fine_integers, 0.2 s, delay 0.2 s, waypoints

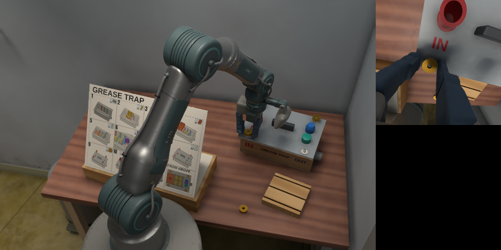R 343 -442 138, 0 0 -100, -62 -78 0, 35. Base. Camera -573 -78 1197, 69 -10 -72, -20 -98 -6
34281,-44181,13797,-29643,10316,-58,3531,0,0,0

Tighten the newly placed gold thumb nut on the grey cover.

35529,-44477,13806,-31402,-1074,30,3530,79,-39,-1
